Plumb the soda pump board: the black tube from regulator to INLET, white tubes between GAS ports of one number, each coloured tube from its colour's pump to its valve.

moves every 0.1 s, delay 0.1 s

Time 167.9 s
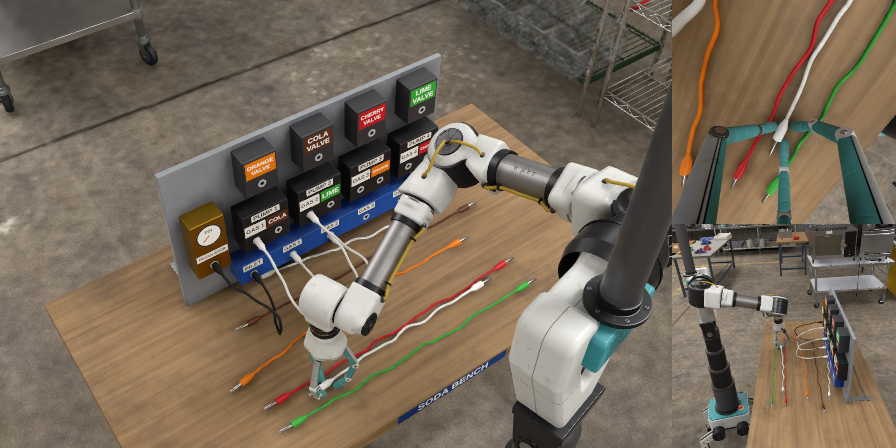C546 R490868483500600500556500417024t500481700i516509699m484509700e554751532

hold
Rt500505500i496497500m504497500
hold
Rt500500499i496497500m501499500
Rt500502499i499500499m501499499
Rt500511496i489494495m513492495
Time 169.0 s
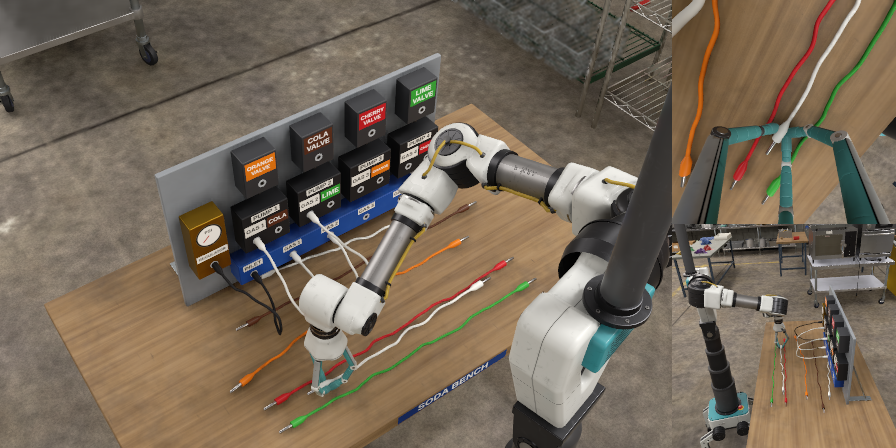C546 R490868483500600500556500417007t500485699i504507696m496506696e555751532

R500491499t500525490i484479490
R500486499t500526490m514482492
R500482499i485478490m513482492
R500480499
R500482498i486478490
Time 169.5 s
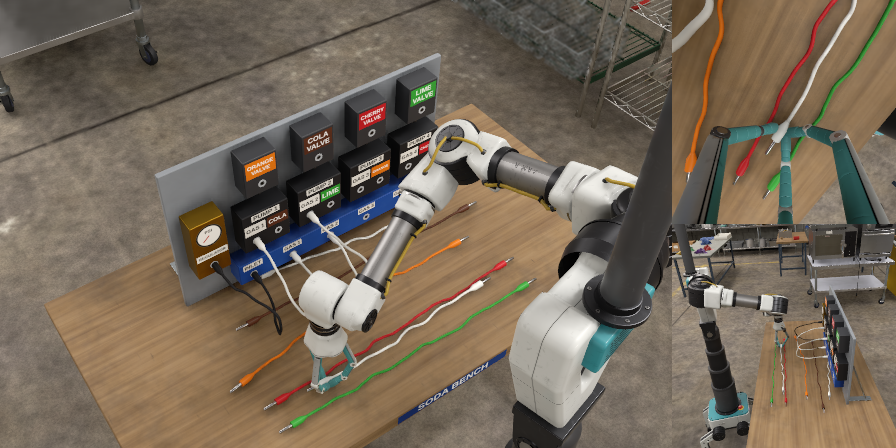C546 R490865483500600500556500417007t500484699i504506697m496506697e555750533

hold
R500494498i487477490m511482492
hold
Rt500527489i488477491m510482493
Rt500528489i489477491
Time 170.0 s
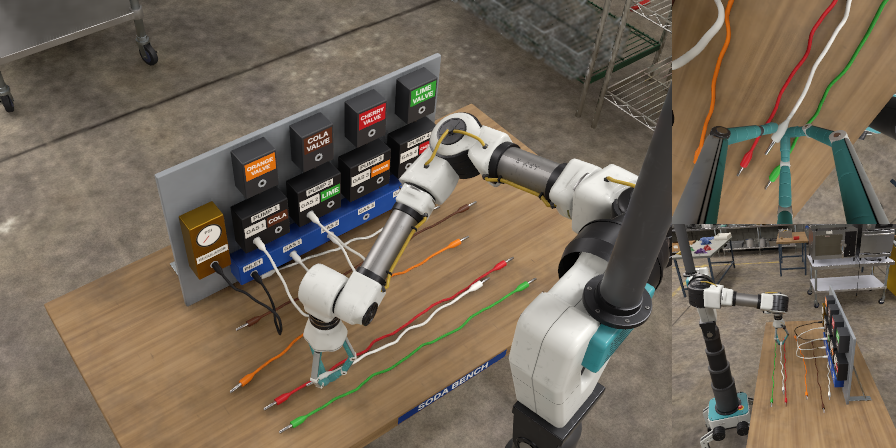C546 R490861483500600500556500417007t500484699i504505696m495505697e555747534

hold
Ri491476491m509483494
hold
Rm508482494
hold
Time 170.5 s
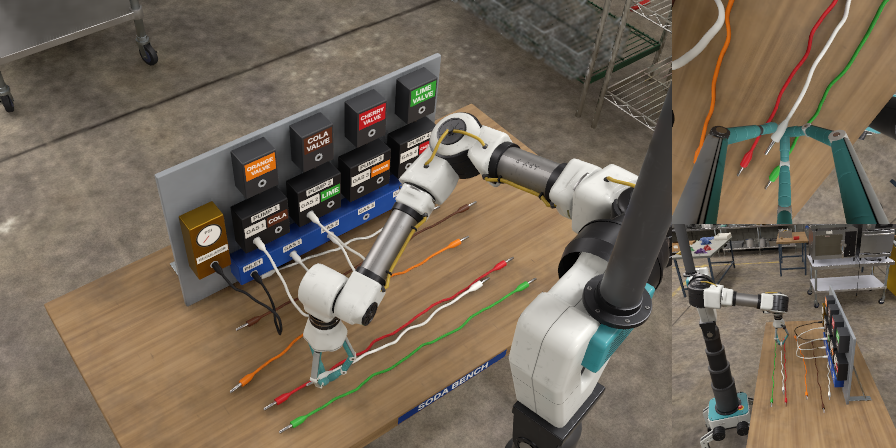C546 R490861483500600500556500417007t500483699i504504696m495504697e555747534

hold
Rt500529488i492478492m507482494
hold
Rm506481494
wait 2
R507495503
R516491507500501500500
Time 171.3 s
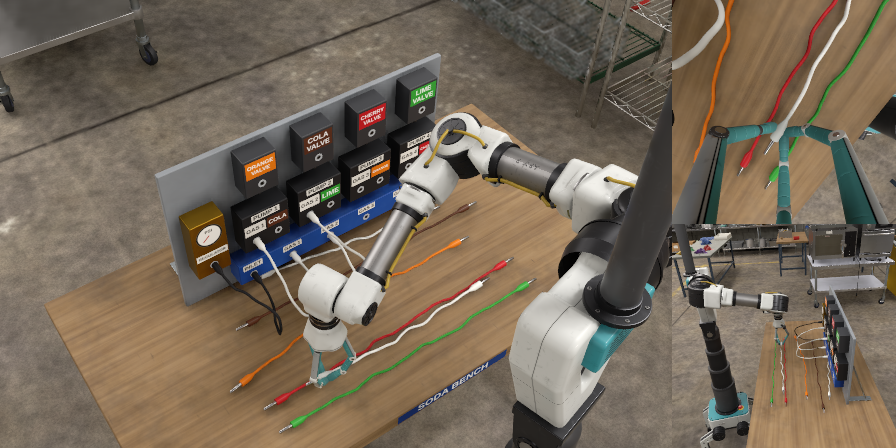C546 R490861483500600500556500417007t500482699i503503696m494503697e555747534

R530489516500504501500
R542489525500508501500t500531488i494479493
R553490535499515502500e554490538
R561491543499521503500
R564493551498528504500
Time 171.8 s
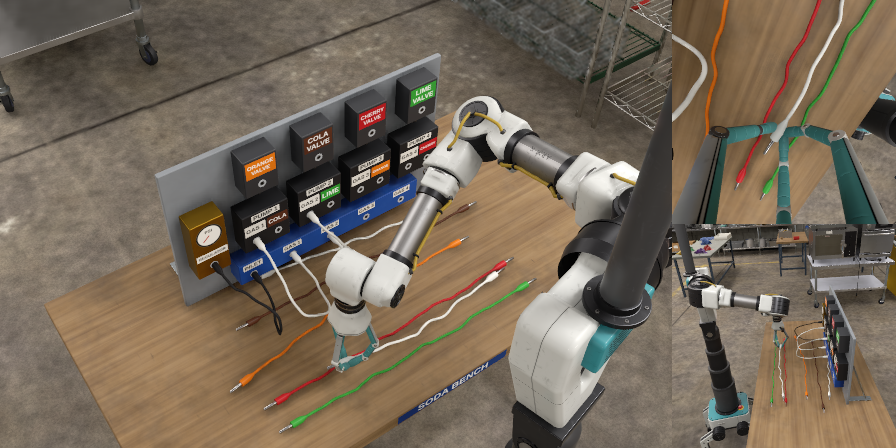C546 R504857492498600500547501412007t500482699i503503696m494503697e566744542

R563494556498533504500
R557495561498536505500
R550495564499538505500
R539496568500539506500e581495513
R529496571501539506500
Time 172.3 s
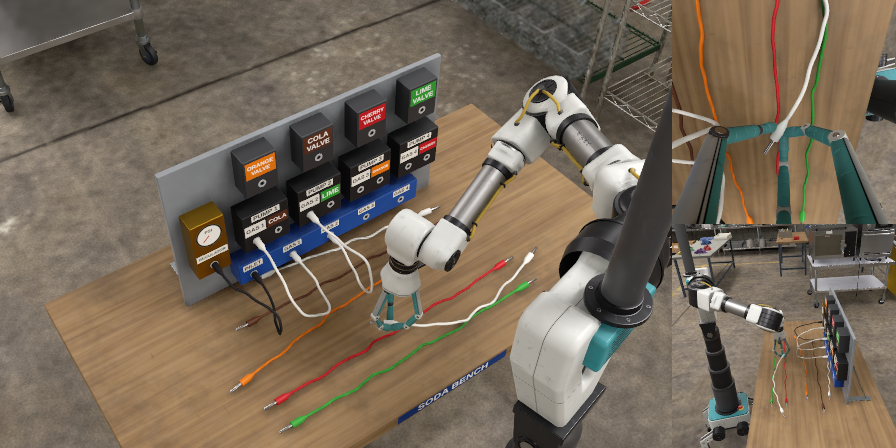C546 R527855515491600500504500400007t500482699i503503696m494503697e601743555

R517496575501539506500
R507497578502539505500t500531487i495480494
R498498580502539505500
R490500580503537505500
R483501579504534505500e497501500
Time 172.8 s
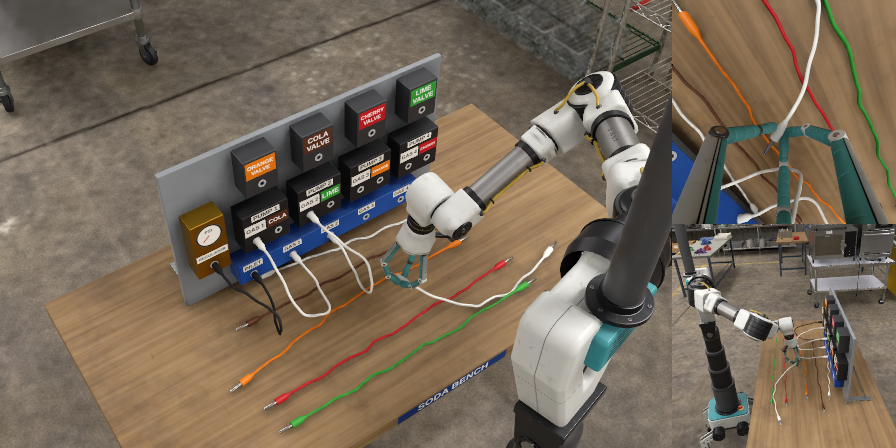C546 R532854545485599508452500412007t500482699i503503696m494503697e622742556

R478502574504530504500
R476504565503524503500
R476505554502517502500
R480505541502510501500
R484504528
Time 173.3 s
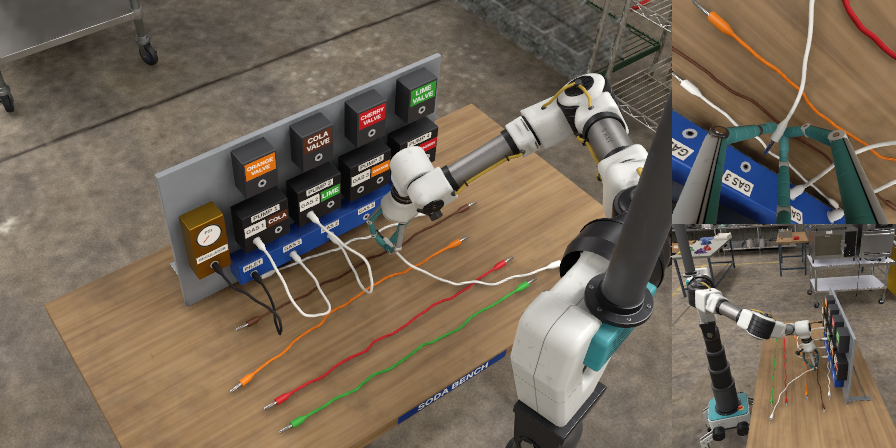C546 R525857573486598516425500434007t500482699i503503696m494503697e617743556

R489502516
hold
R498500502
hold
Rt500532486m508481493
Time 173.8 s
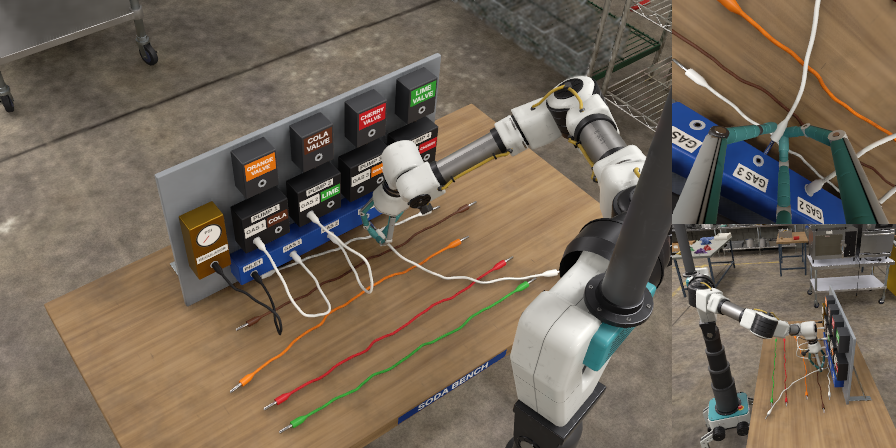C546 R521858579486597517423500436007t500482699i503503696m494503697e613744556

hold
hold
hold
hold
R498496501500504500500
R495494503500508500500
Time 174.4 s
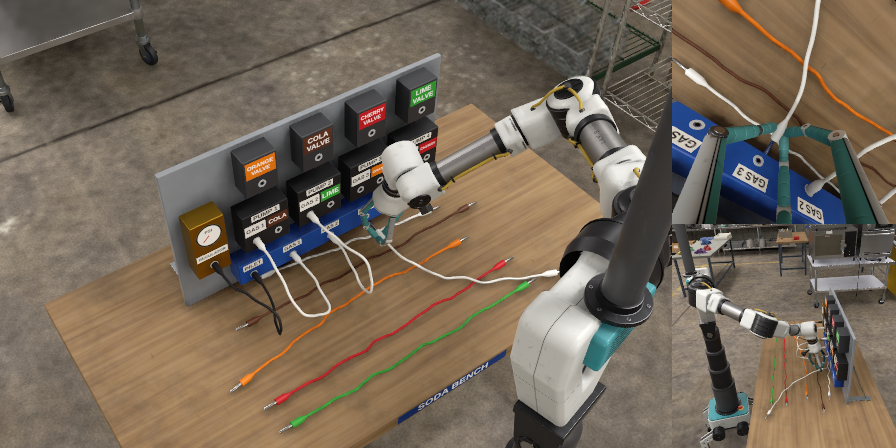C546 R521858579486597518423500436007t500482699i503503696m494503697e613744556

R493494504500508500500
R494495505
R495497505
R496498505
R496498504t500532487i496480495
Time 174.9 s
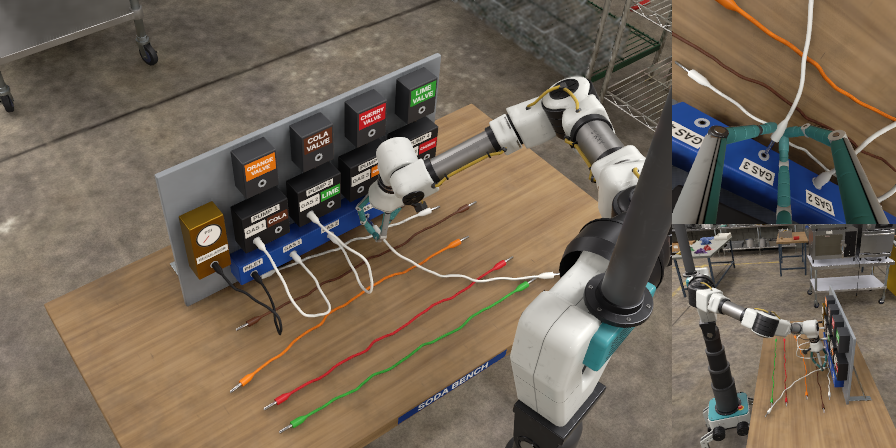C546 R519857582487597518419500442007t500482699i503503696m494503697e610744556

R496497504
R497495501501500501500
R499494500502500502500
R500492499503500502500
R500491498503500502500
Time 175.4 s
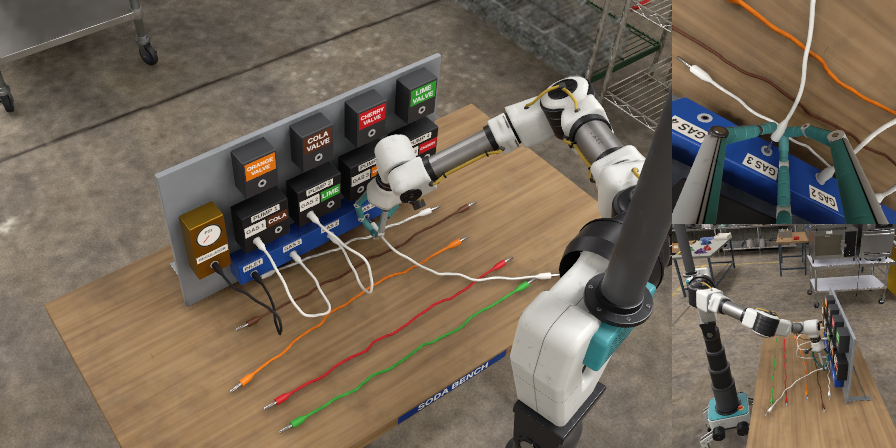C546 R518856583486597519418500442007t500482699i503504697m494503697e610744556

R500491499503500502500
R499491499503500503500
hold
hold
hold
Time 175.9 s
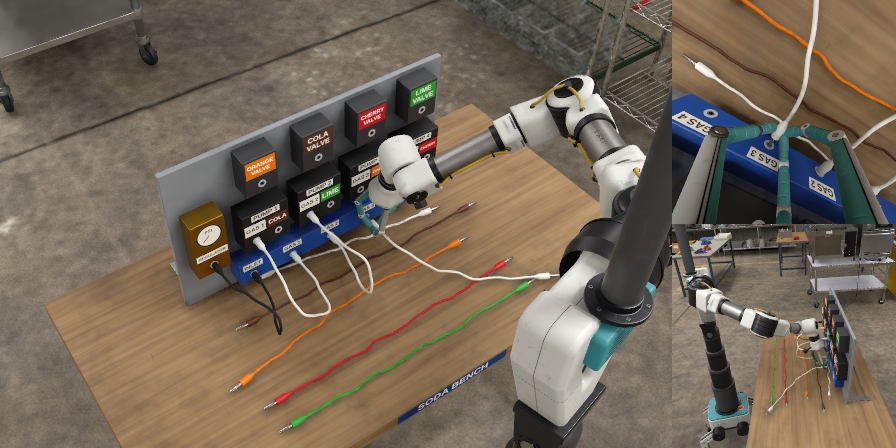C546 R518853584484596523418500442007t500483699i503504697m494503697e612744556

hold
R500497498501500500500
hold
R500498499t500547476i485473487m519476486e499498500
R499500500t500554469i475468479m529471479e497498500
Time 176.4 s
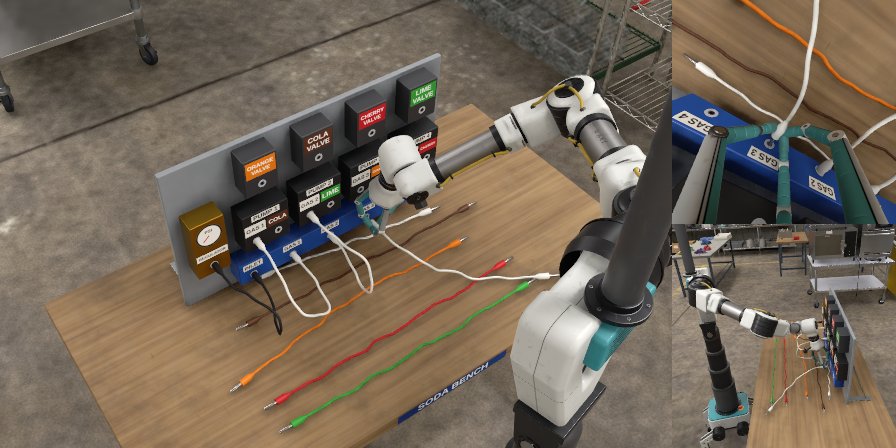C546 R518853584483596523418500442007t500483699i503504697m494503697e613744556

Rt500550473i475467478m529470478
R497500502t500546476i476465478
R497499504m528469479
R496498506
R495498507i477465479m527470480
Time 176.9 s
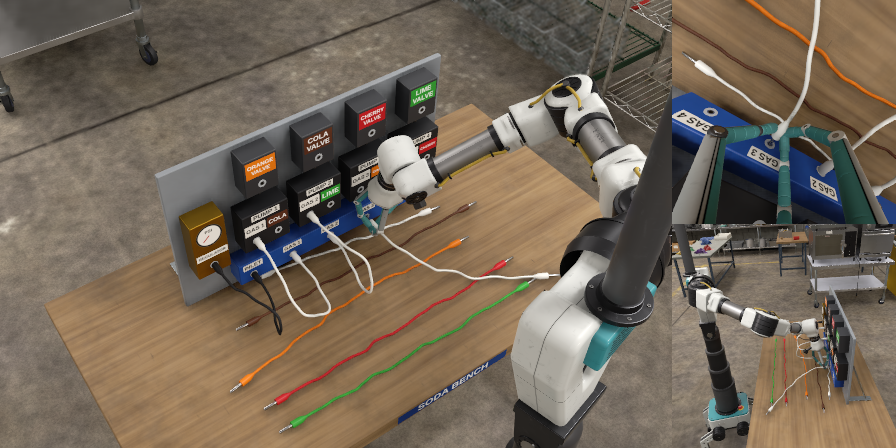C546 R517854584484596523418500442006t500484697i503504697m495504697e611743556

R494498508
R495498507m526469480
hold
Rm524469480
R496498506
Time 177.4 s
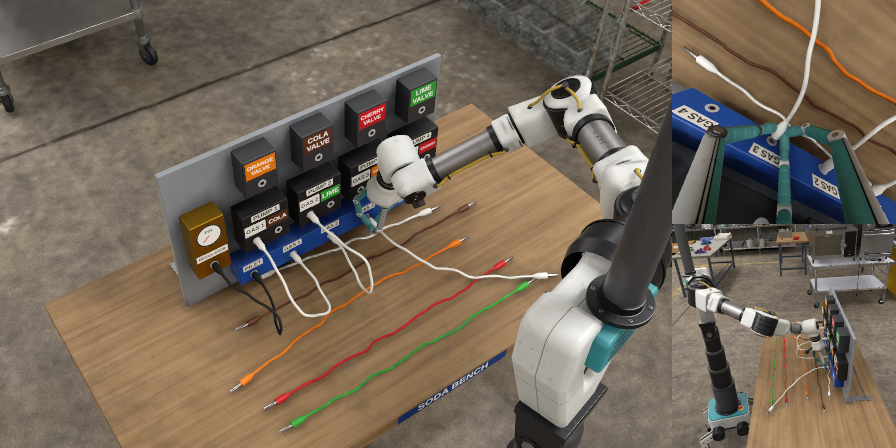C546 R517853586483595525419500442005t500483697i504503697m496503697e610744556

hold
Rt500545480i459475470m540476471
hold
R497498504t500528490i474484485m526484485
R499498501t500504499i496495498m504496498
R501499499499501500500t500498500i501498500m499499500
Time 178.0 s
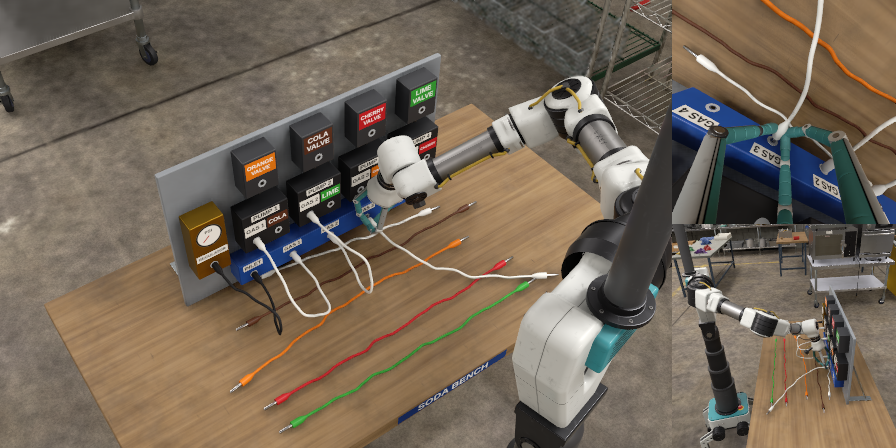C546 R517854586482595525419500442006t500484697i503505697m497504697e611744556

R502499498503500502500t500498500i501499500m498499500
R504500496507500504500
R506501494510501507500
R507502492514501510500i499498499m500498499
R508502490517501513500
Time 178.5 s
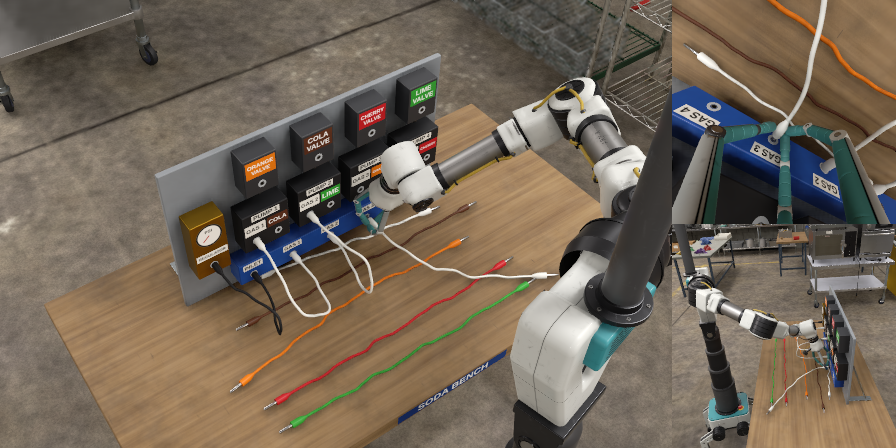C546 R517853586479593531419501442011t500480698i506506698m494505698e614745556

R509503489520501515500t500501499i500497499
R510503488521501517500m502497499
R510504489523501518500i500496500m503497499
R511504489525501519500m503496498e521534487
R511505489526501519500m504496498
